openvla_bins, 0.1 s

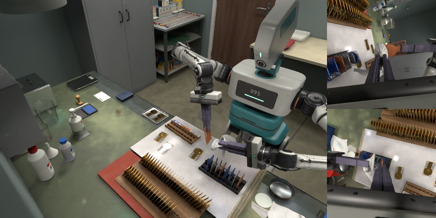R 194 83 998, 10 94 31, -78 -12 61, 1. L 261 161 1000, -78 -12 62, -18 -90 -40, 10. Base. Camera 942, -3 -80 -60

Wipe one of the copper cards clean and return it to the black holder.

128 128 128 128 128 128 0 137 137 118 128 128 128 0 128 128 128
